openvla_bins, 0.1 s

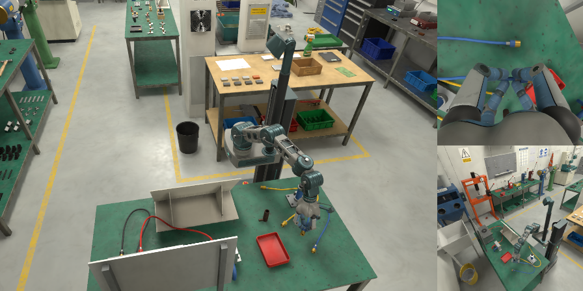R 408 376 1359, 4 88 48, -97 15 -20, 15, tips 0 -17 155, 18 0 156, 0 17 156, -15 0 154. Base. Camera 1271, 4 -75 -66

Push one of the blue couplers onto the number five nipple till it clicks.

134 120 116 116 124 119 1 128 128 128 128 128 128 128 128 128 128 128 128 128 128 128
